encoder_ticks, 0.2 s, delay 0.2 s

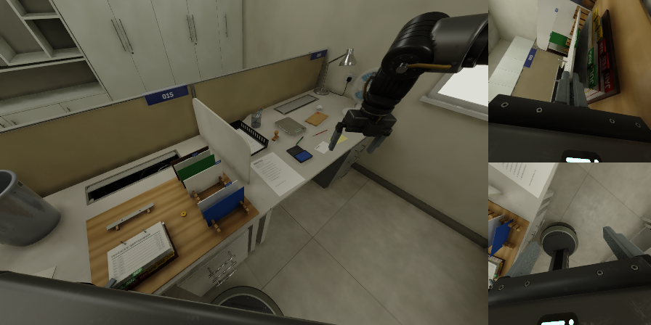R joints 125 28 -126 90 -72 31 147, 569 -285 428, 0 0 -100, 0 -100 0, 110. L joints -46 45 -36 74 71 47 -18, 160 474 76, 97 -25 -6, -9 -10 -99, 3. Torso joints 830. Base. Camera 130 10 776, 69 8 -72, 12 -99 0
3473,2366,612,3076,1229,2395,3724,110,1529,2555,1638,2888,2851,2578,1846,3,830,0,0,2048

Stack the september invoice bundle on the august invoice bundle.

3473,2366,612,3076,1229,2395,3724,110,1528,2556,1638,2891,2851,2577,1845,16,830,0,0,2048
